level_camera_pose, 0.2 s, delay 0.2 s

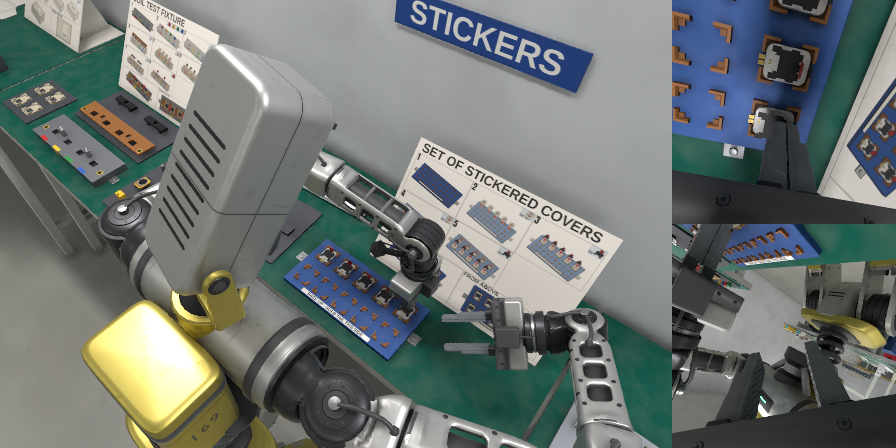R 198 743 385, -92 35 19, 8 61 -79, 39. L 154 858 516, 1 100 0, 66 -1 75, 0. Base. Camera 899, 0 76 65, 100 0 0
R549686346408535519508561421039 L539715379501600500566499575000 B500500500

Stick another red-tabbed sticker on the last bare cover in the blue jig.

L539717379
